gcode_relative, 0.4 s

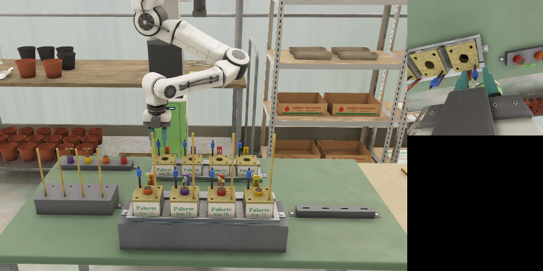R 604 48 120, 0 0 -100, 1 -100 0, 35. Base. Camera 1903 263 738, -91 -3 -41, -4 100 0

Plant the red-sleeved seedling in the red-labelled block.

G91 G1 X-0.5 Y-0.4 Z10.6 A0.0 B0.0 C0.0 S37.9
